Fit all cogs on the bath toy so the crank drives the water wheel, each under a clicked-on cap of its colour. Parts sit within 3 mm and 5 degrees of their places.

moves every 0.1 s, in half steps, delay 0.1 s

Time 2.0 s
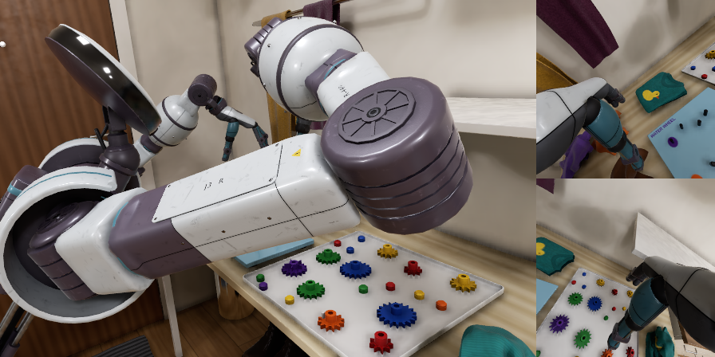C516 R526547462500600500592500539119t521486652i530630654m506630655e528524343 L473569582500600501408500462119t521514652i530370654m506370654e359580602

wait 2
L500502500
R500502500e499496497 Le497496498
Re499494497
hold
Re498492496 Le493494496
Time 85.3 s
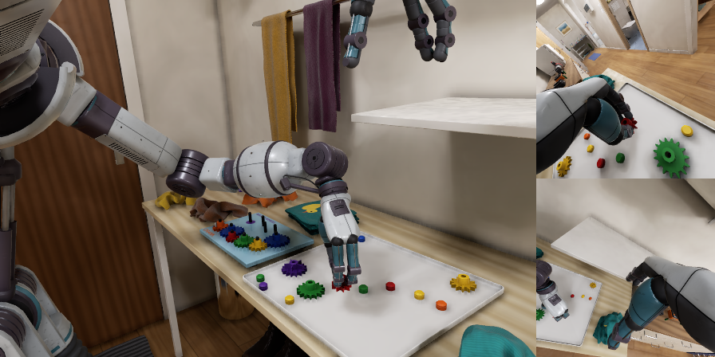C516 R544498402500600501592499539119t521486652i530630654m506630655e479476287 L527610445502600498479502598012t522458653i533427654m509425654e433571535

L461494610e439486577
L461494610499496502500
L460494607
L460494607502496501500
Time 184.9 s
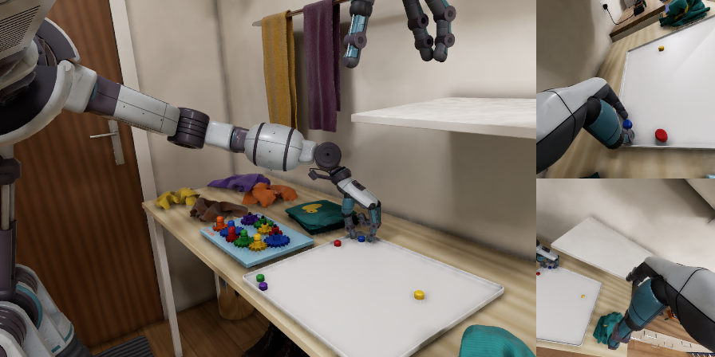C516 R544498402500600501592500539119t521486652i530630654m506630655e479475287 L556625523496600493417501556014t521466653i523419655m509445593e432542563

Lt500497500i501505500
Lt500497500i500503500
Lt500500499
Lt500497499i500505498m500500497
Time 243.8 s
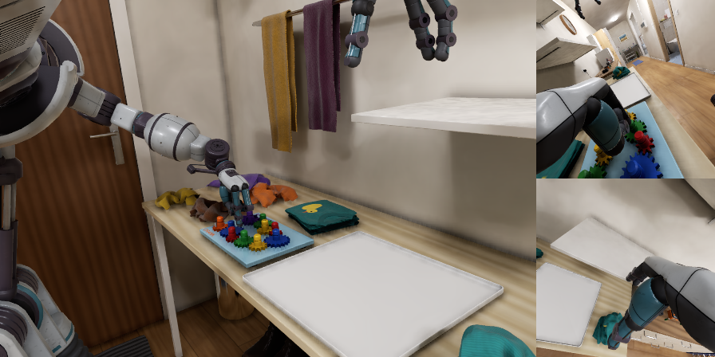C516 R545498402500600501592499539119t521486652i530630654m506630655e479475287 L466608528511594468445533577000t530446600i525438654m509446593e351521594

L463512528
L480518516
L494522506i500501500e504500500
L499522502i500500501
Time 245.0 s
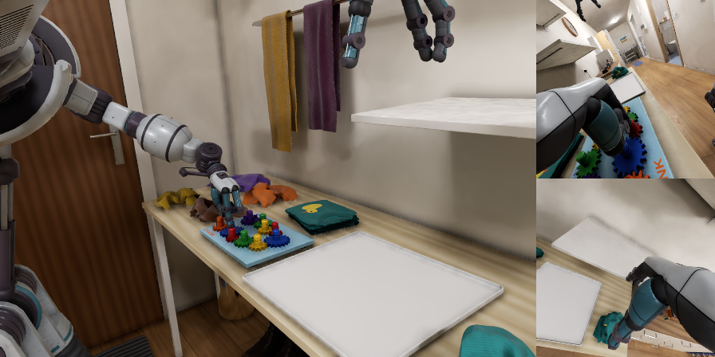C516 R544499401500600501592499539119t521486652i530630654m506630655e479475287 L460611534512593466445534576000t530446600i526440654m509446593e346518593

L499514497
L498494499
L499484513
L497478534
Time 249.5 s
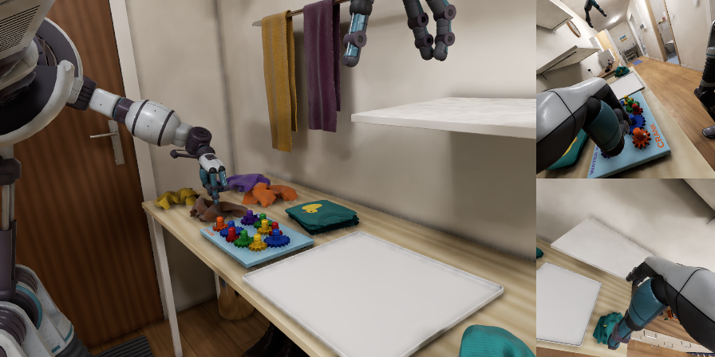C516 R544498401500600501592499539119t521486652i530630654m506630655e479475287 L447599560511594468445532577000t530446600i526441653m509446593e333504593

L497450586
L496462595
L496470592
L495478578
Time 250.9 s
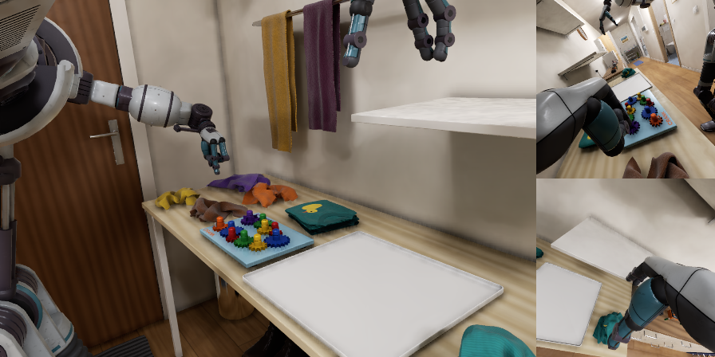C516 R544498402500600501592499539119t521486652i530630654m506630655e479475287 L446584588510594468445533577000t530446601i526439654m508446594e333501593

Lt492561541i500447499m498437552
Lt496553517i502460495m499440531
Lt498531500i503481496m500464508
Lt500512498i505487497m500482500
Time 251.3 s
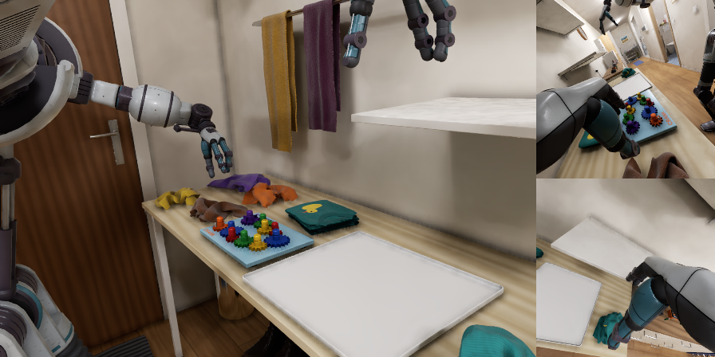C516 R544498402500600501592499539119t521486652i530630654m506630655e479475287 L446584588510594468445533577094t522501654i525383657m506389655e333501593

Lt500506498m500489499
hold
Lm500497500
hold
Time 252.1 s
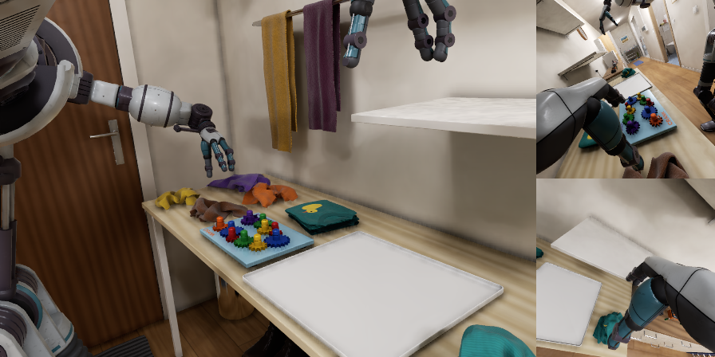C516 R544498402500600501592500539119t521486652i530630654m506630655e479475287 L446584588510594468445533577119t522514652i530372654m506369655e333501593

hold
hold
hold
hold
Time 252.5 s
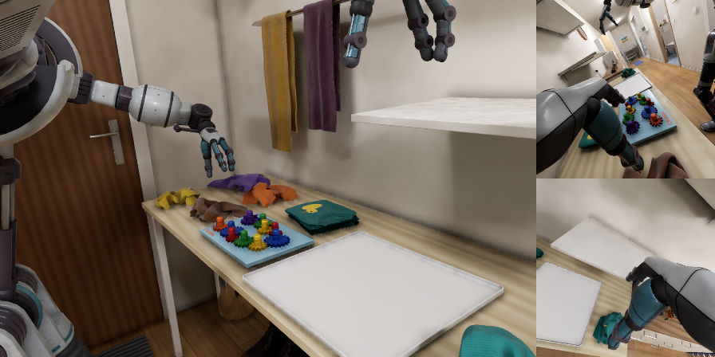C516 R544498402500600501592500539119t521486652i530630654m506630655e479475287 L446584588510594468445533577119t522514651i530372654m506369655e333501593

hold
hold
hold
hold
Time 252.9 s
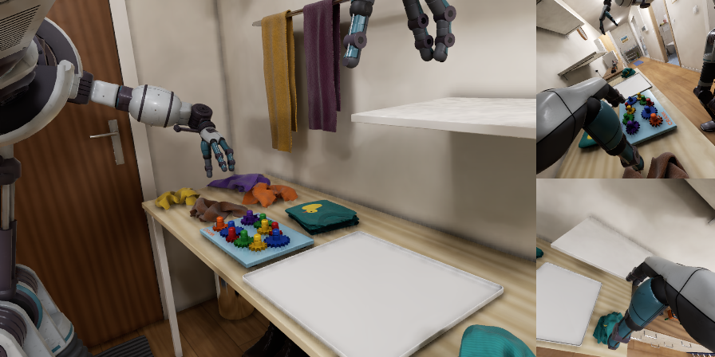C516 R544498402500600501592500539119t521486652i530630654m506630655e479475287 L446584588510594468445533577119t522514651i530372654m506369655e333501593

done
